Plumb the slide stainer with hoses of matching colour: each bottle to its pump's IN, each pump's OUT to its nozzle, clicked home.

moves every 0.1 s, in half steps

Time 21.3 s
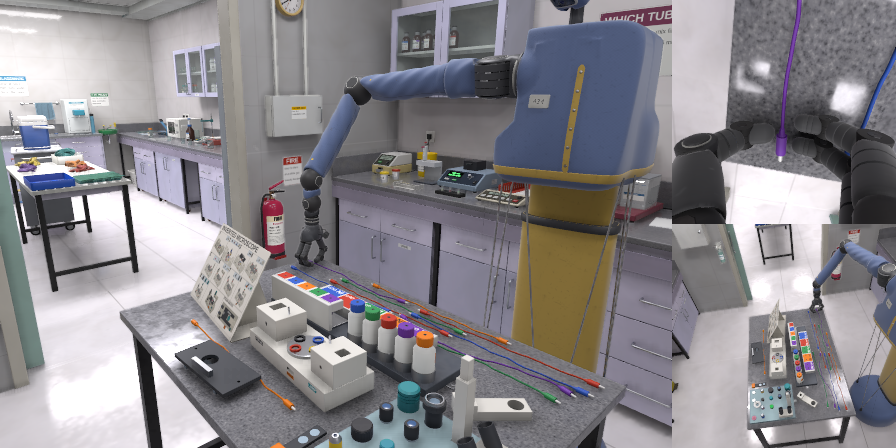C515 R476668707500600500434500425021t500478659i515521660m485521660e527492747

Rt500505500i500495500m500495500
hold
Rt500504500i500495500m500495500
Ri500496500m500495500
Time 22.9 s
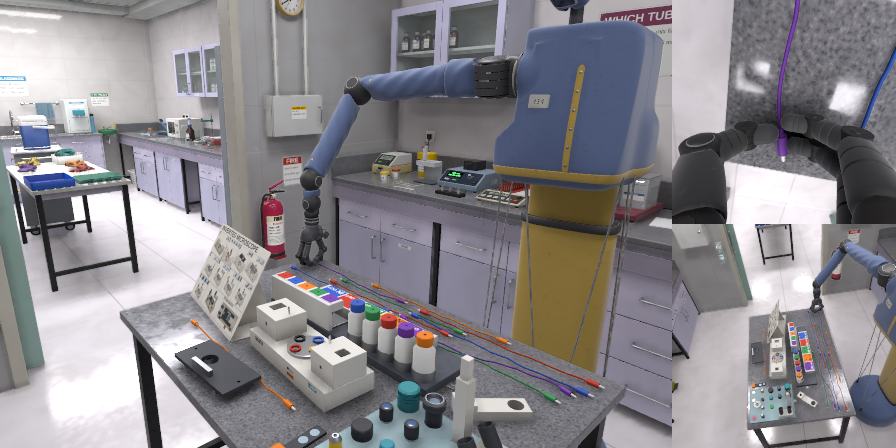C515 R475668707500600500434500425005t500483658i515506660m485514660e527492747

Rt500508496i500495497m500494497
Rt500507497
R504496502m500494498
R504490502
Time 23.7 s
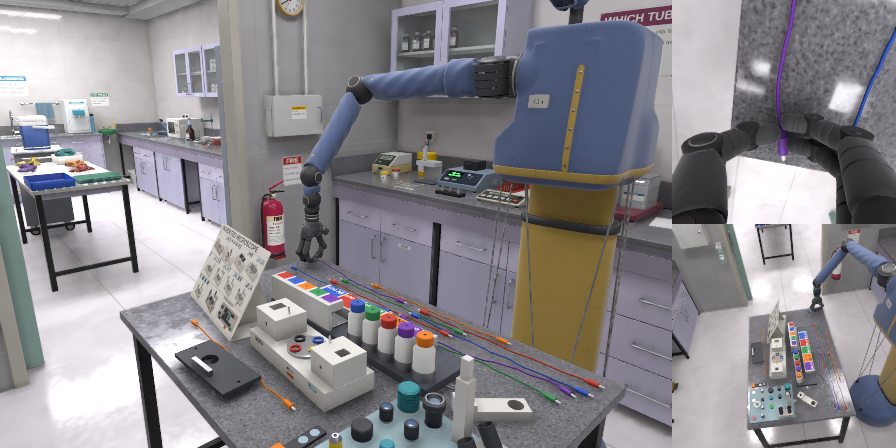C515 R476664707499600500434500425003t500484658i515505660m485514661e529491750

R502478501
R502484501
R503490499
hold
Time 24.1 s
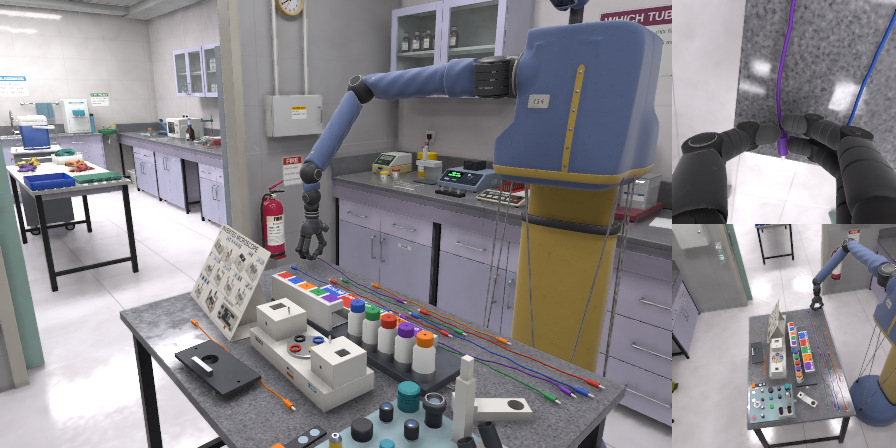C515 R476661707500600500434500425003t500484658i515505660m485514661e531490752

hold
hold
R497488501498504499500
R487478502494510495500
R471474503487516486500
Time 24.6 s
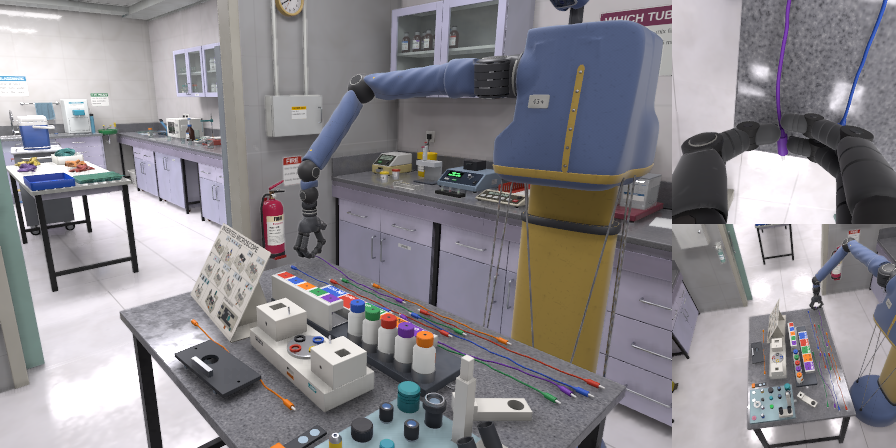C515 R473659707503600497431499428003t500484658i515505660m485514661e531490753

R453474503479518480500
R440474498474522475500
R436476494469526473500i500497498m500495498e463526445
R440476485466526474500e461532441
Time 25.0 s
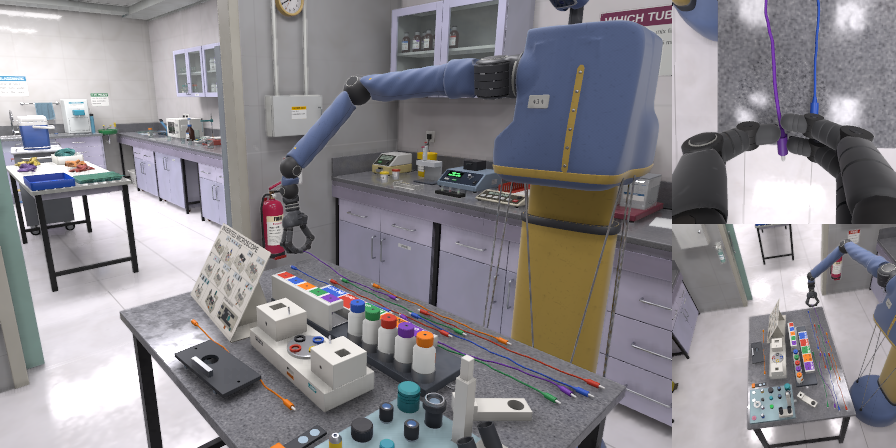C515 R462654706518596477420500440003t500484658i515505660m485514661e527492747

R444476478462528473500t500504498
R454474463460524477500t500505498i500496498m500495498
R474476455463522481500t500506497m500494497
R491476452468518483500i500495497m500493497
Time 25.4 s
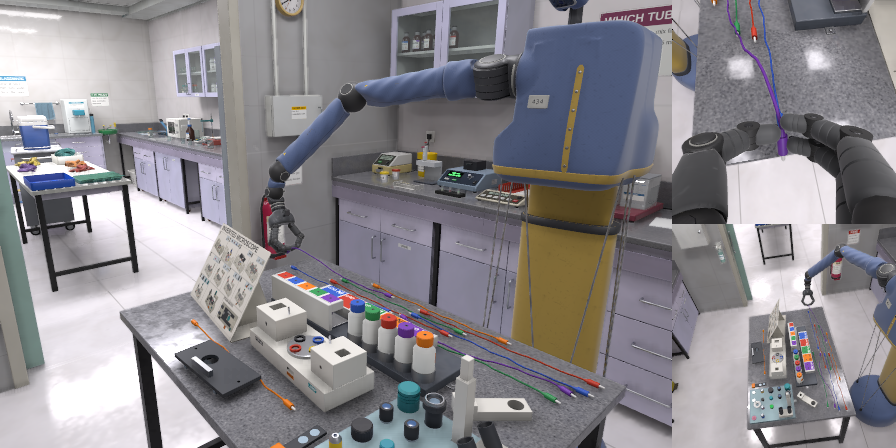C515 R452649697527581448411501455002t500485658i515505660m485514661e521498738

R504480453471514487500t500507497i500495497
R508482454474512489500t500507496i500494497m500492496
R514482455478512491500
R517484455479510493500
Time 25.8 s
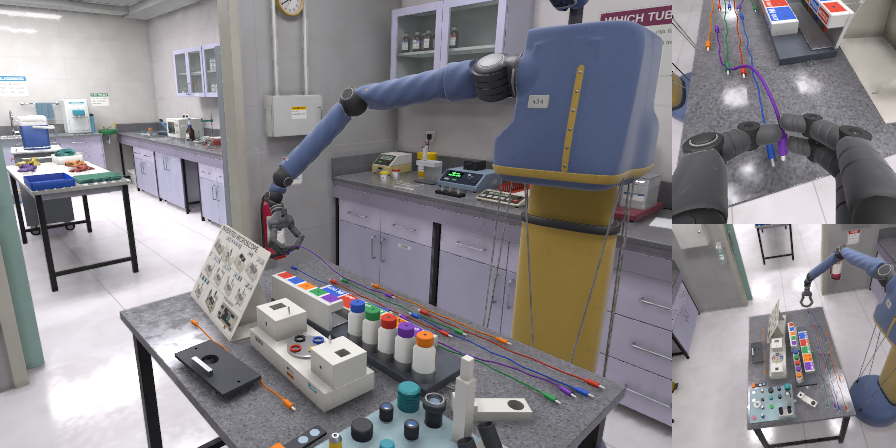C515 R454646687528568433407501463001t500485658i515504660m485514661e522502739

R519484456480510494500
R519484456480510494500
R522484453480508494500
R529484449480508494500
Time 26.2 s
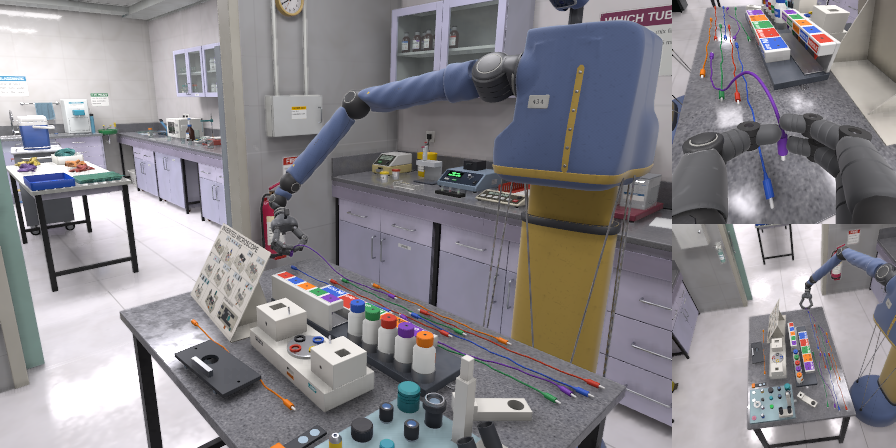C515 R458643677527557423405501467001t500485658i515504660m485514661e525505742

R530484446482510495500
R533484441480510494500
R539482433479510493500
R546482425478510495500
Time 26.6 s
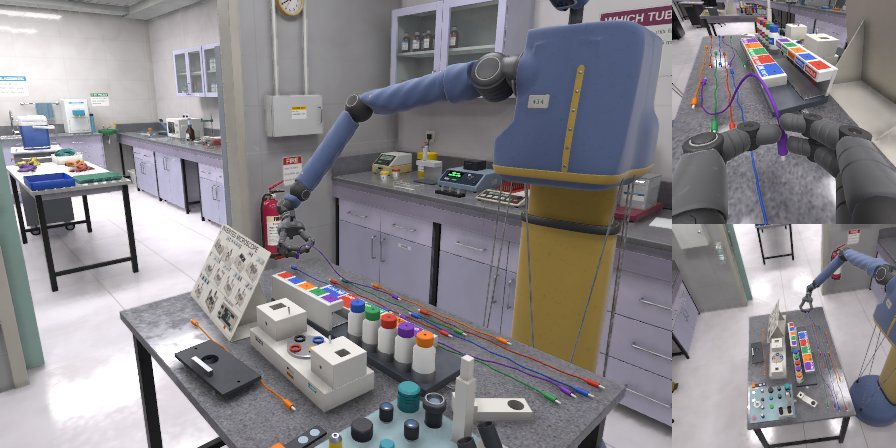C515 R465640663524545414404502474001t500485658i515504660m485514661e528509745

R552482417478510495500e511538501
R558482411476510494500e507542495
R560482407478510495500e505542491
R561486408479510496500
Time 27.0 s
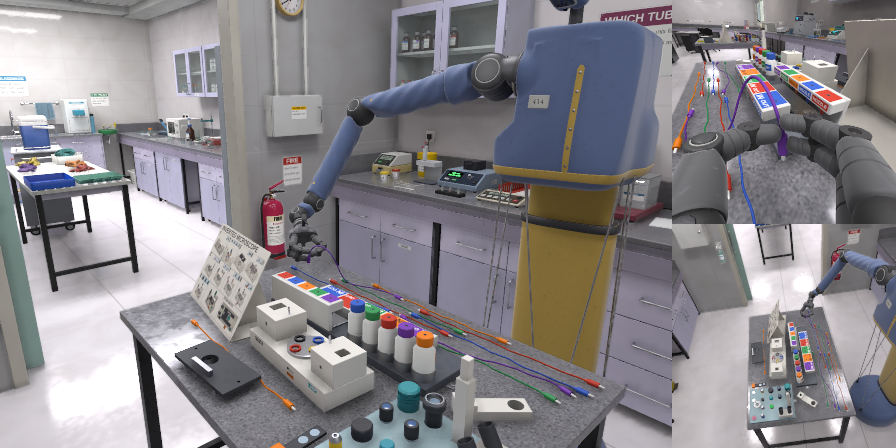C515 R477637644520531407402502480001t500485658i515504660m485514661e530513746

R563484409479510496500
R564486412479510496500
R562486411481510497500t500506497i500496497
R565490410483508498500t500507497i500495497
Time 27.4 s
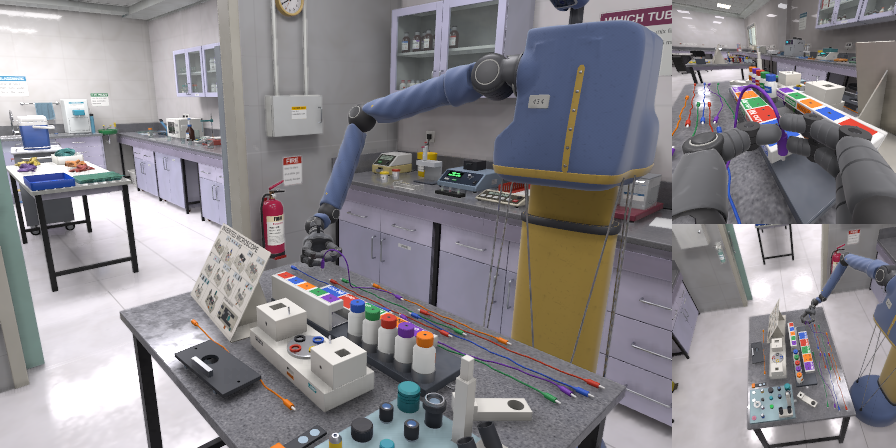C515 R489634624513517402401502487001t500485658i515504660m485514661e531519745

R564490412485508499500t500506497i500496497
R564490412486508497500i500496498m500494497e504548479
R563488413488508498500t500505498i500497498e502546479
R565490410489508499500t500504498e503548477
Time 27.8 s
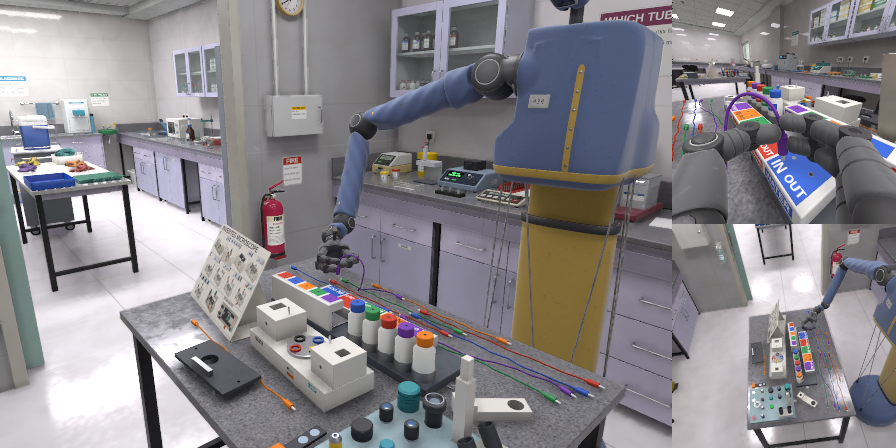C515 R503632605508507401400502492002t500485658i515504660m485514661e532528742

R566494412493510501500i500498499m500495498e504544479
R564492412496510500500e503540477
R564494412498508499500i500497498
R564494412500508500500t500504498
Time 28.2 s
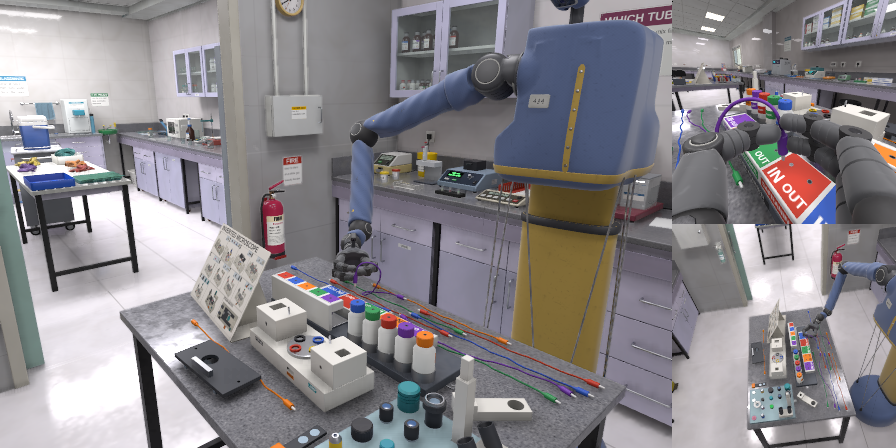C515 R516631585501504400400502499002t500485658i515504660m485514661e532536737

R564494412500510500500t500505498m500494497
R564496412500510500500i500496498m500493497
R565498410502510501500t500506497m500493496e504552462
R564500412502512501500t500507496i500495497m500492496e507556456
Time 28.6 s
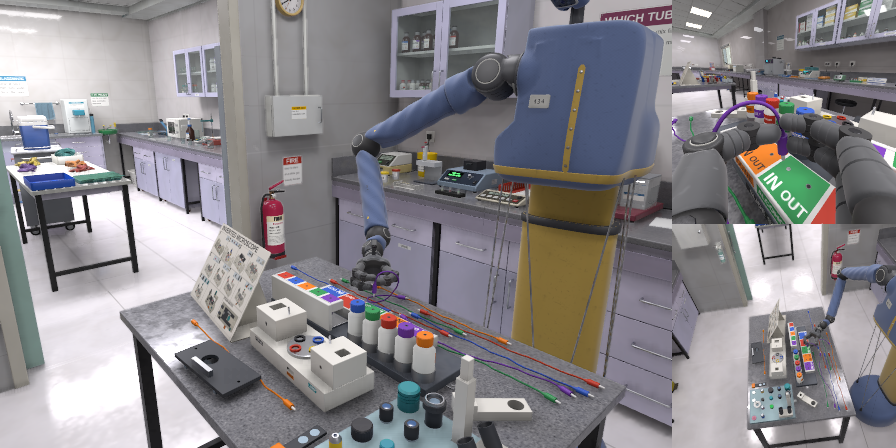C515 R529631565493504400400502507002t500485659i515504660m485514661e534547730

R562502411500512500500t500508496i500494497e511564452
R562504411501510498500
R559506411501508498500t500507497i500495497
R556510414500508500500t500507496
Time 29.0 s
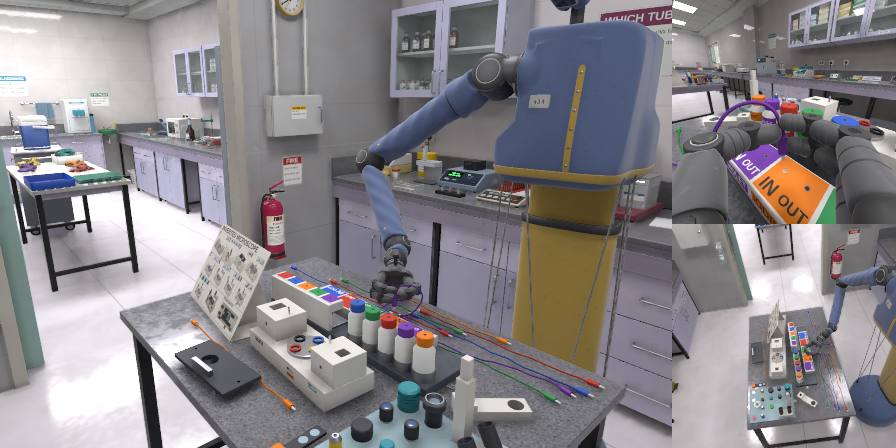C515 R542633546486504401401503514001t500485658i515504660m485514661e537562719

R549512424500510500500t500508496e524564445
R538514439500510500500e523554451
R528514456500510500500t500507497e524546463
R520516470502512501500t500504498i500497498m500494497e525540473
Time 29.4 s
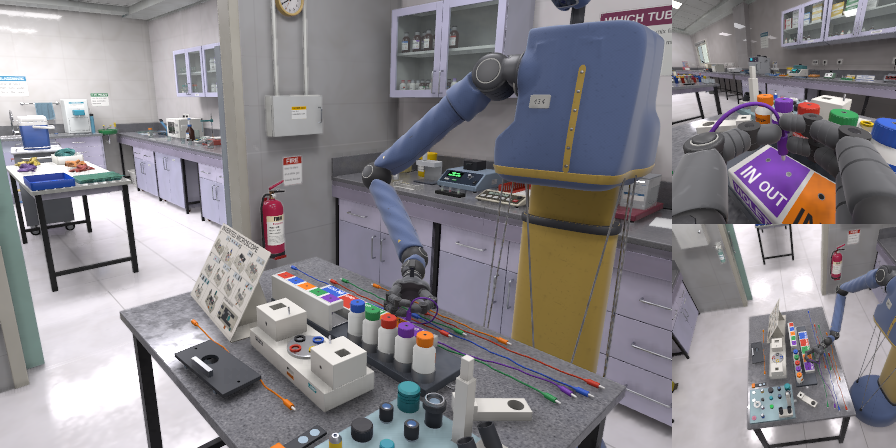C515 R548637533479504402402503522001t500485659i515504660m485514661e543575708

R514512482500512500500e522532480
R507510490501510498500e518524487
R505506496t500504498m500495497
hold
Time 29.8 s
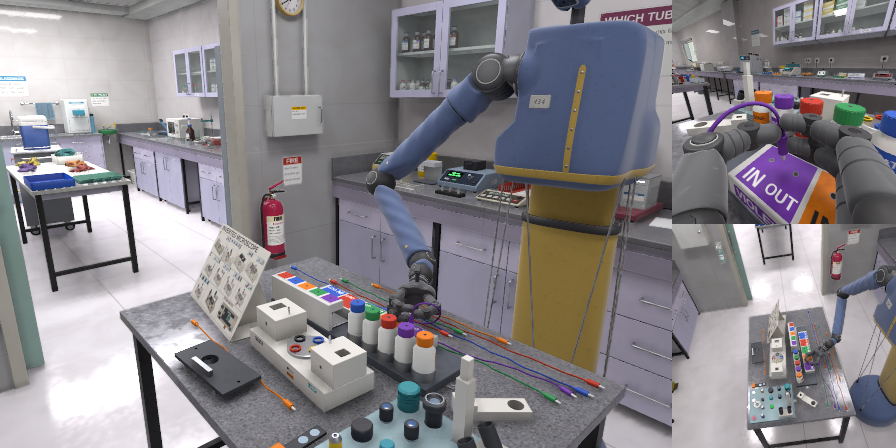C515 R549639531473504404404504527002t500485659i515504660m485514661e547581704

hold
hold
hold
R514500491
R523504485
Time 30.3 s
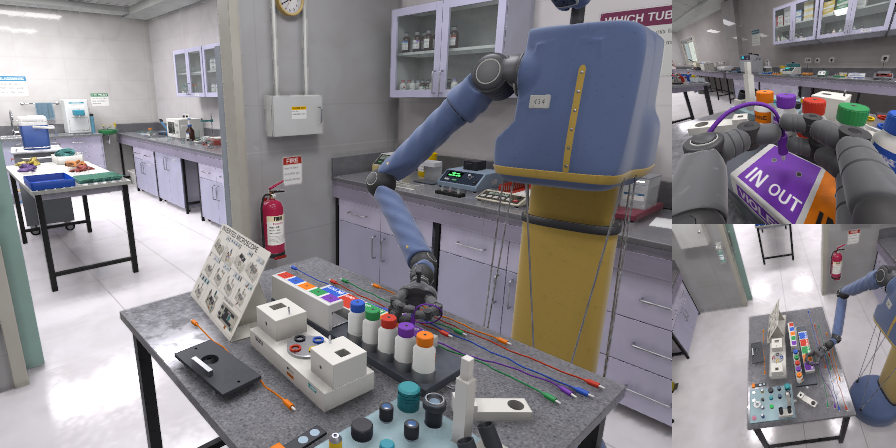C515 R551640530473505404404504527002t500485659i515504660m485514661e547581704

R523508482
R514510487
R507508490
R503504495
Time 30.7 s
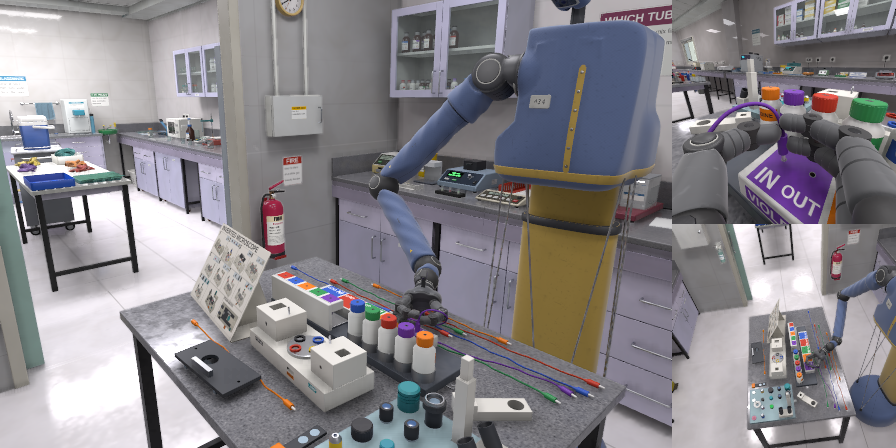C515 R553642528473504404404504527002t500485659i515504660m485514661e549584701

R500502496
R502500496
R502500496
R502502496
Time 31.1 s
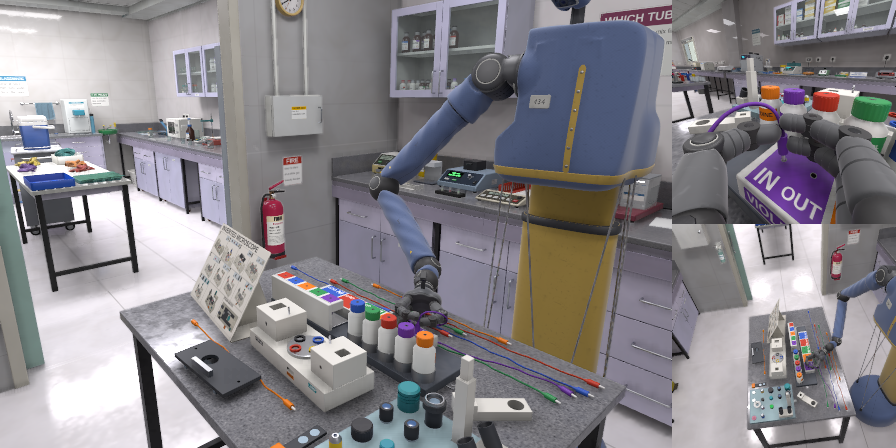C515 R553643527473504404404504527002t500485659i515504660m485514661e550585700

R502502496
R501502498
R501502498m500494497
Rt500506497i500496498m500493497
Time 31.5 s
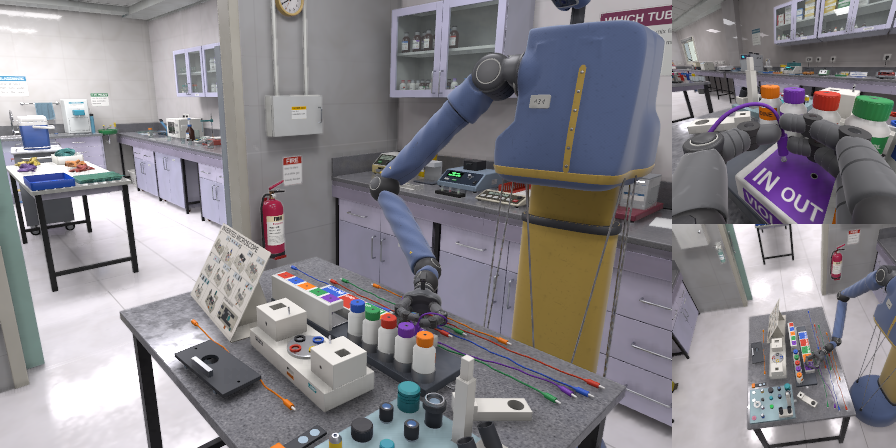C515 R553643526473505404404504527002t500485659i515504660m485514661e550585700

hold
Rt500507496i500495497m500492496
Rt500509495i500494496m500490496
R501502503t500513493i500490494m500487494
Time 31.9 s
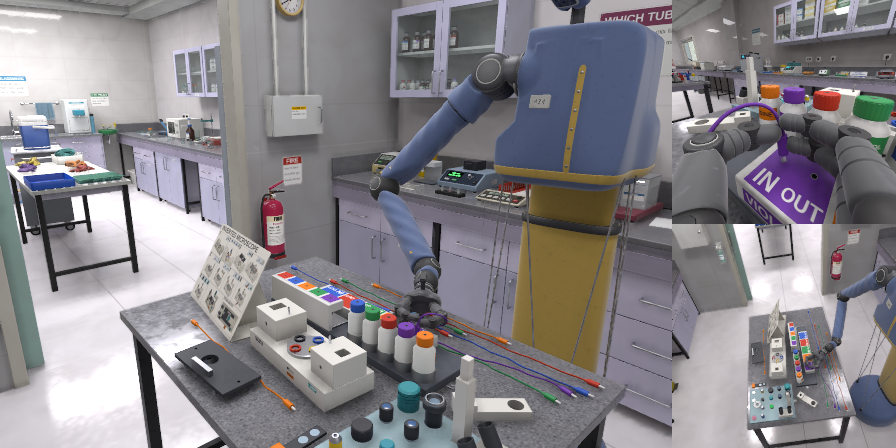C515 R553643526473505404404504527001t500485658i515503660m485514661e550585700

R499504506t500513492m500487493
R501508507
R502510505t500513492
hold
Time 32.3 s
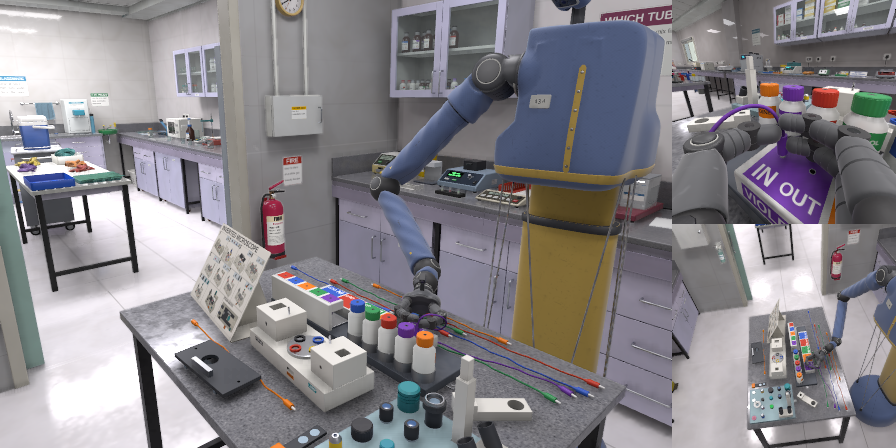C515 R552644527473504404404504527000t500486658i515503660m485513661e550585700

R501504503
hold
hold
hold
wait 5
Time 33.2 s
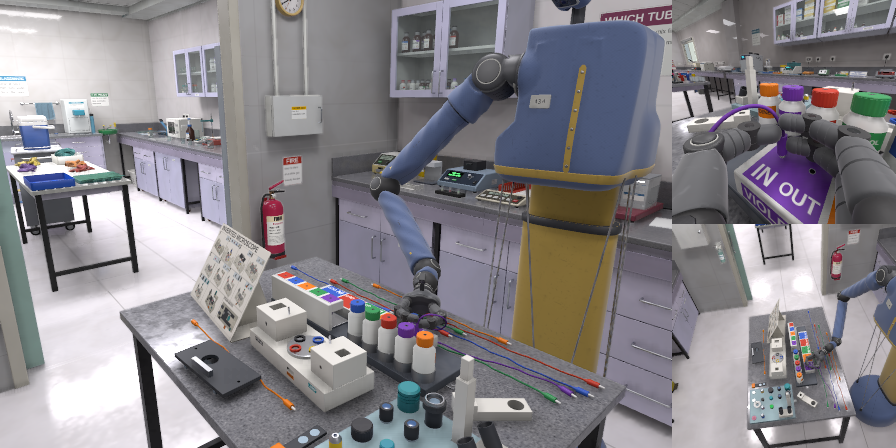C515 R552644527473504404404504527000t500486658i515503660m485513661e550586700

R501510503
R501518503e501504494
R503524504e504506493
R503528504e507506495
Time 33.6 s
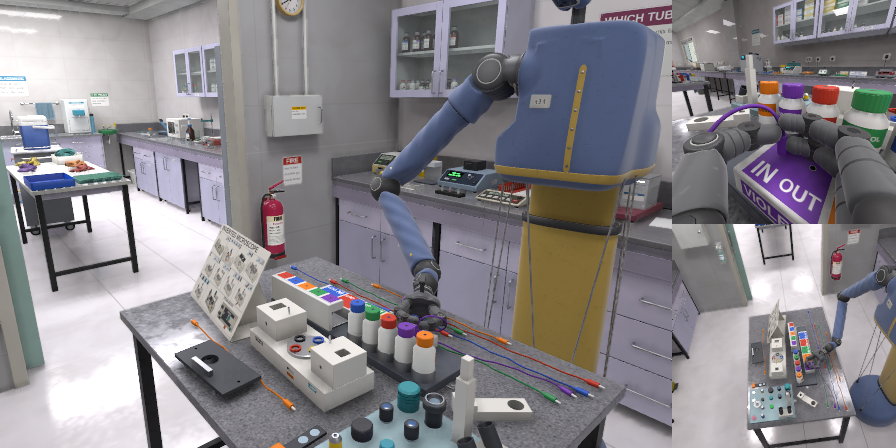C515 R552646527473504404404504527000t500486658i515503660m485513661e550586699

R501524503e506506497
R501520503
R503520504
R503518504
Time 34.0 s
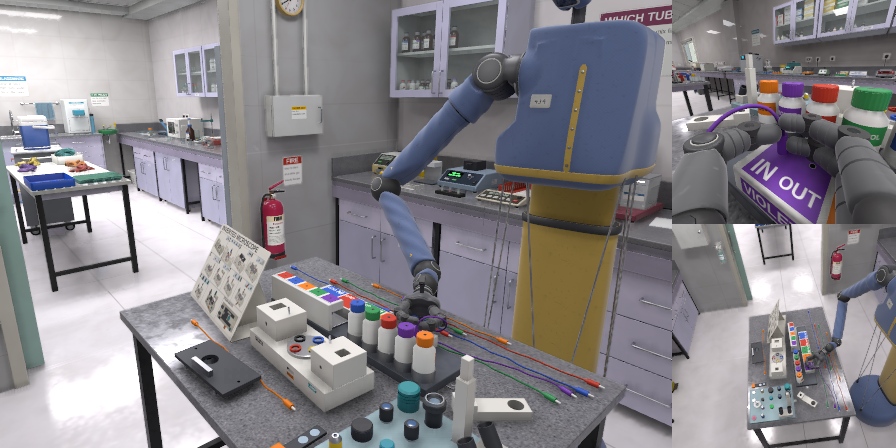C515 R552646527473504404404504527000t500486658i515503660m485513661e551586699

R503508504
R501498503501500503500
R501496503m500487493
hold
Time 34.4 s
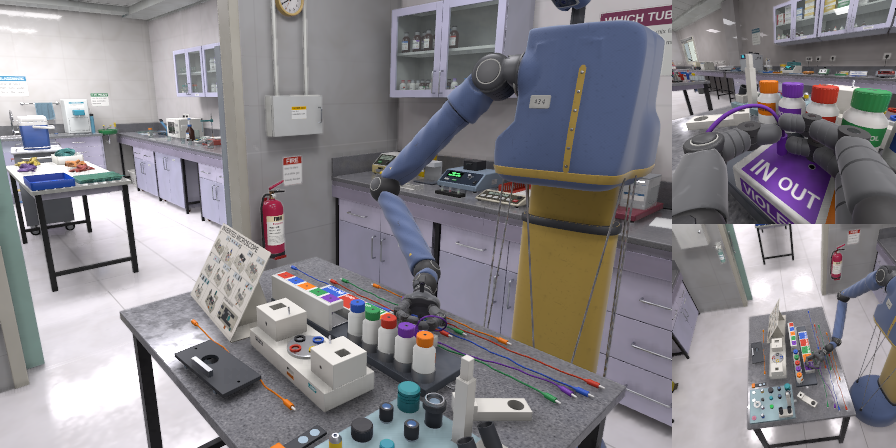C515 R552646527473504404404504527000t500486658i515503660m485512661e550586700

hold
R502498501t500512493i500492495m500489494
R503498499t500506496i500501497m500495496
R503496499t500498499i500511499m500502498
Rt500495500i500514500m500505499
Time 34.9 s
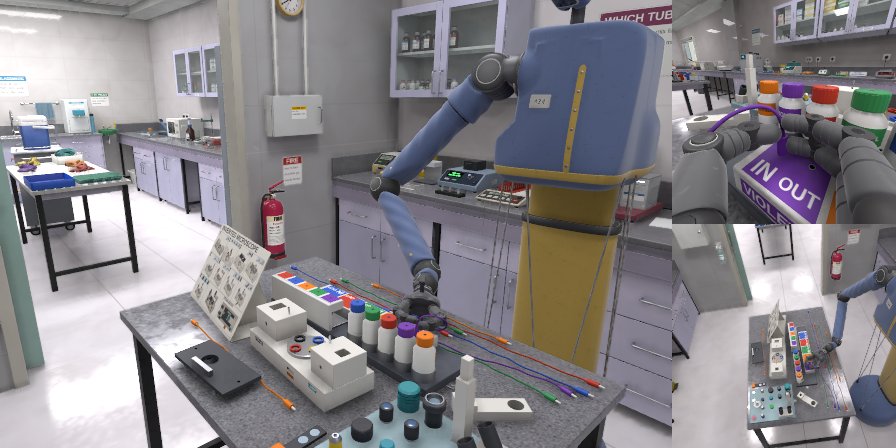C515 R552645527473504404404503527005t500484658i515508659m485514660e551586700

R502496501i500514501m500505499
Rt500496501i500507501
R504494505m500501501
R506492510t500499500
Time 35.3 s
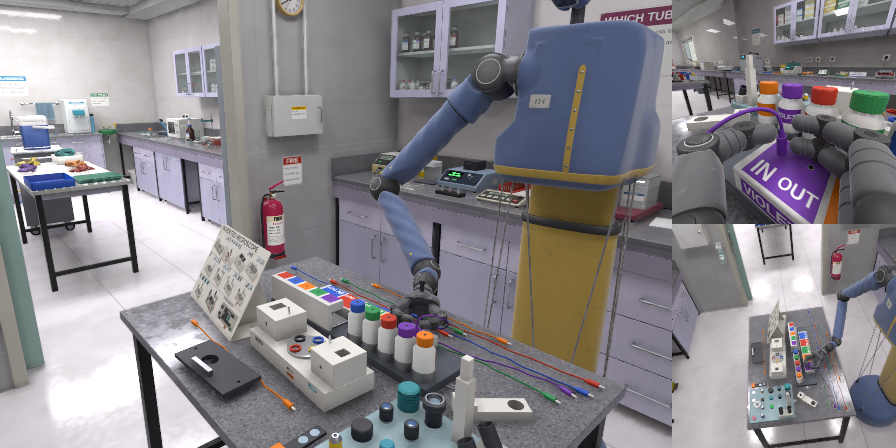C515 R552645528473504404404503527016t500480659i515518660m485518660e550585700

R507492517t500501500
R509488522t500497500i500504500m500504500
R508482529500490500500t500494500i500507500m500507499
R507474535503480499500i500506500e452440536
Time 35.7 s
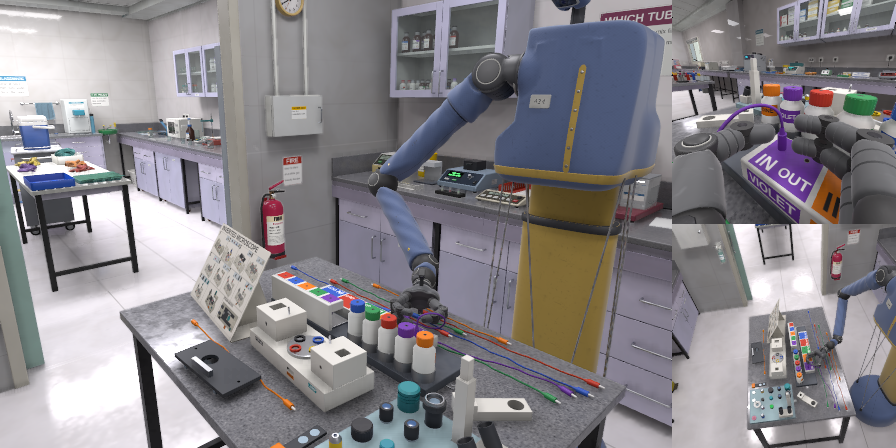C515 R554642534478505403403503523023t500477659i515522660m485522660e549582705

R501466546514474498500m500504500
R497460553526470498500
R493460557535472498500
R491464556541476499500
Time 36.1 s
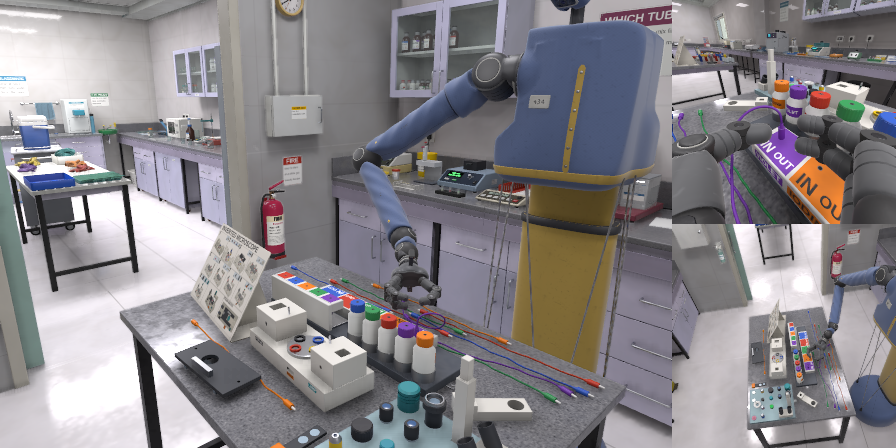C515 R553635545496525403400502505028t500474658i515524660m485524660e534560716

R492470550542474502500
R490478540538468501500
R488486532532462503500
R489488526529456506500
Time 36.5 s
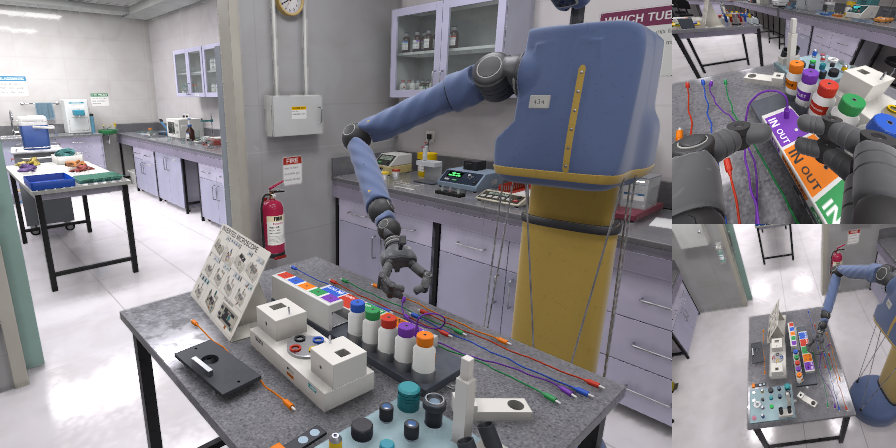C515 R551632554516548414402501482028t500474659i515524660m485524660e524538721

R492490523526452507500
R492492523526452507500e464450465
R491494522524452510500
R492494520525452513500
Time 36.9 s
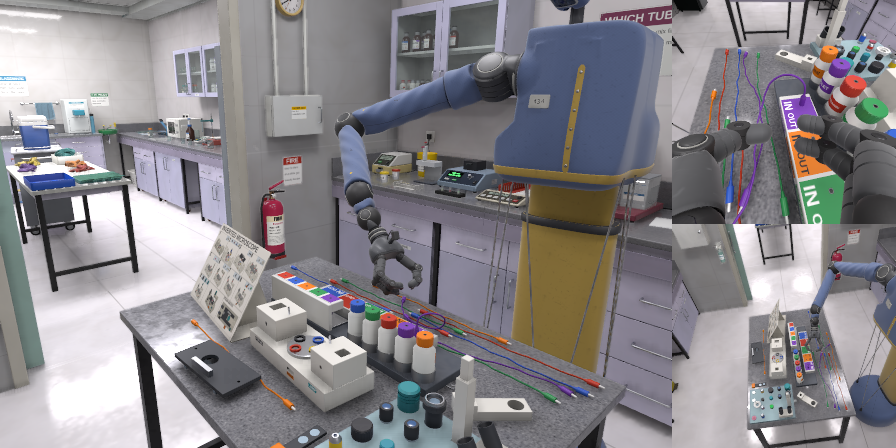C515 R549632559538563433413500451028t500474659i515524660m485524660e517528716

R495496522524450515500
R495496522521450516500
R496500521520450517500
R498500521519450519500
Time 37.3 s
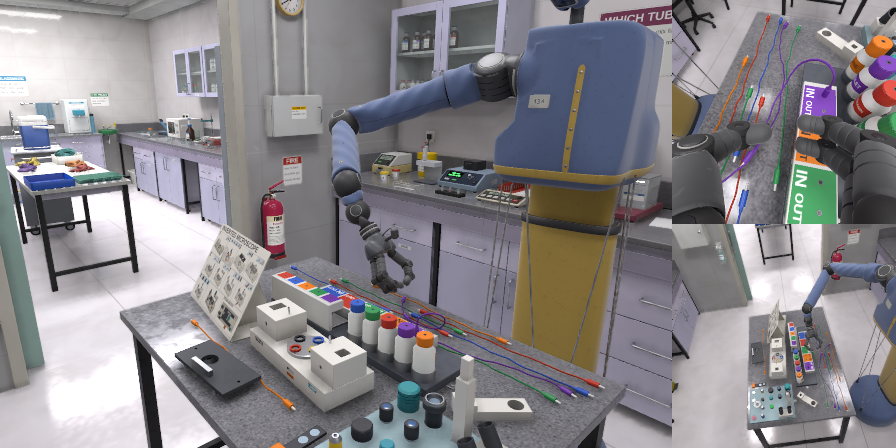C515 R548633565549576458436500423028t500474659i515524660m485524660e511524703

R499498520518448521500e471482413
R500500522516446522500e474482412
R501502521512446524500e478484416
R504506522509446525500e481482420
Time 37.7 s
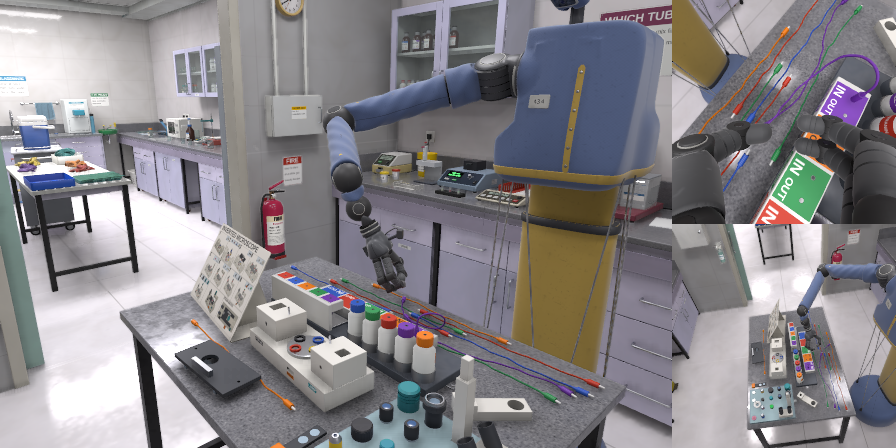C515 R548634570547587484469499405028t500474659i515524660m485524660e506521687

R504504522508444524500e485486425
R505504525507442526500e489492434
R507508526502442526500e492490442
R507508526501442525500
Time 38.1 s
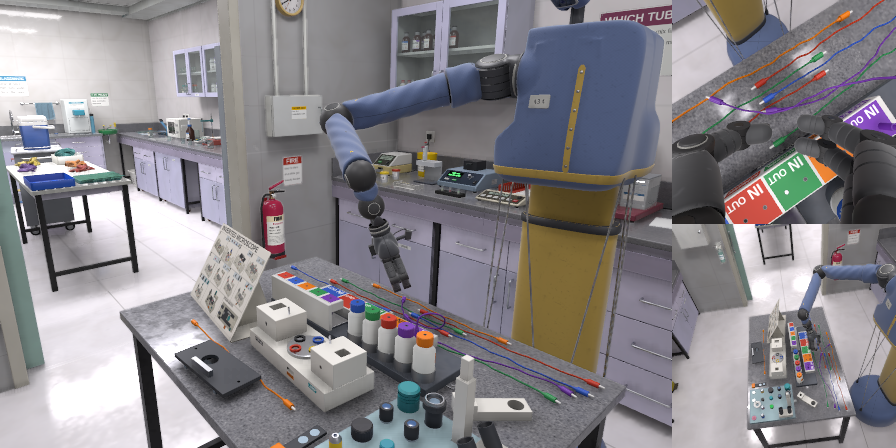C515 R548636576533594503510499401028t500474659i515524660m485524660e503518674

R507508526497442523500
R509510527494440524500
R509512530492440523500e494480477
R510510528492438520500e490468484
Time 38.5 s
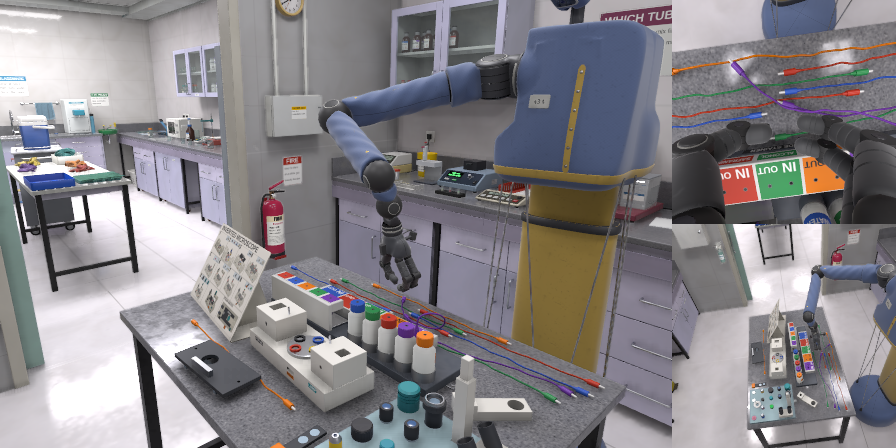C515 R549639583514599508553500415028t500474659i515524660m485524660e502515669

R509510527489438517500e495478502
R510510528488438514500e499492524
R508510531487438511500e503500538
R509512530488436510500e502500544
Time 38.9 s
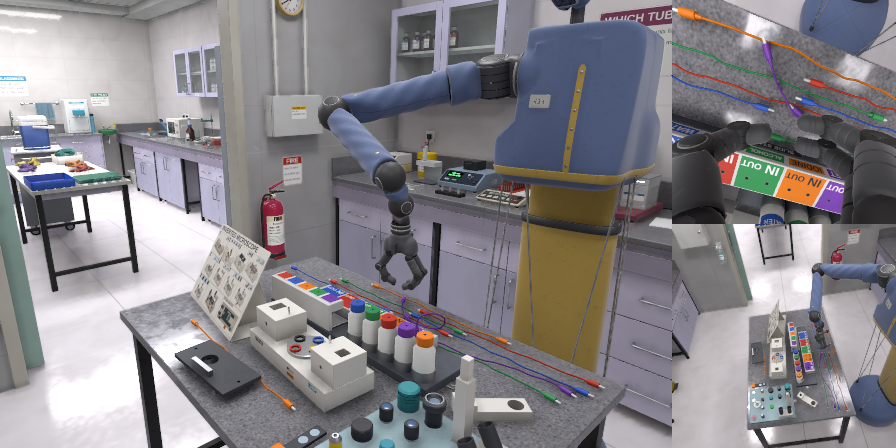C515 R550642589501600503586500448028t500474659i515524660m485524660e502512672

R508514531493434505500e503502542
R510512528497432501500e505510543
R510512528498432499500e507510538
R510512528500432500500e504502527
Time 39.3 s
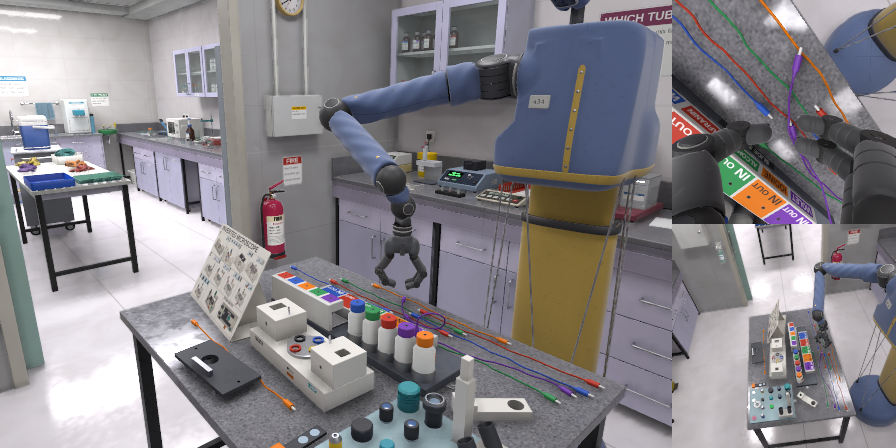C515 R551645595500600500600500497028t500474659i515524660m485524660e503514679

R509512527499432502500e503498524
R509512525500432500500
R509510525500432500500
R508508524500432500500
